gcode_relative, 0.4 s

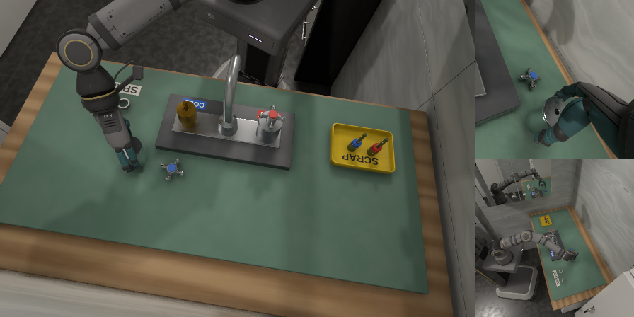R 648 67 58, 0 0 -100, 67 74 0, 65, tips 12 1 104, 20 78 106, 5 78 105. Base. Camera 752 372 616, -35 -16 -92, -53 85 5

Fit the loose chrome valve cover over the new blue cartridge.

G91 G1 X-0.2 Y-0.4 Z0.3 A0.0 B0.0 C0.6 S50.4
M100 (thumb) 0.1 9.9 -0.1
M100 (index) 0.1 -6.9 0.0
M100 (middle) -0.5 -9.6 0.0
